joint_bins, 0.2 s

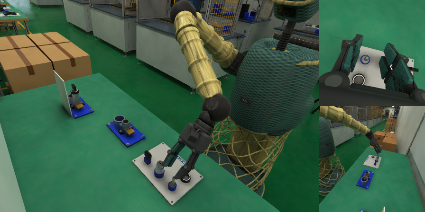R joints 125 7 58 97 -100 -55 -92, 822 163 117, 63 6 -77, 11 -99 1, 45. Torso joints 508. Camera 1108 431 616, -49 -66 -57, -83 56 7

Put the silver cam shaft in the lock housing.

128 128 128 128 128 129 126 103 128
